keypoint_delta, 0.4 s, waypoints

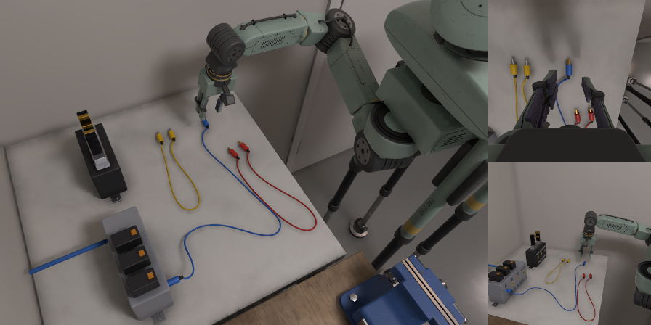R -44 798 749, -16 98 9, 88 10 46, 44. Base. Camera 877, 5 81 58, 100 -7 0

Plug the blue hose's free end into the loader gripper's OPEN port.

R477528500525507499517497496 B500500500
